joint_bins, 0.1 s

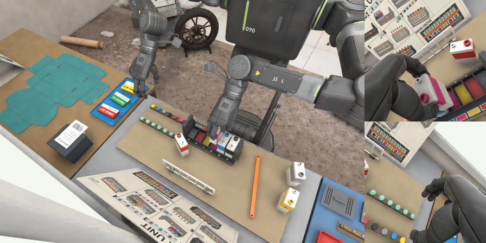R joints 110 72 -108 129 61 -67 65, 421 -273 203, 0 0 -100, 100 0 0, 64, tips 15 7 124, 23 86 125, 6 87 126, -10 40 66, -22 39 59. L joints 91 22 -98 118 49 -88 98, 423 10 150, 0 0 -100, -100 1 0, 49, tips 15 -14 125, 24 -78 125, 6 -78 125, -10 -43 56, -22 -42 51. Torso joints 324. Base. Camera 787 156 772, -44 -35 -83, -53 84 -8

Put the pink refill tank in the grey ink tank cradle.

128 128 128 128 128 128 128 171 128 128 128 128 128 128 128 128 128 128 128 128 128 128 128 123 127 123 126 121 131 131 90 128 128 128 128 128 128 128 128 128 128 128 128 128 128 128 128 128 128 128
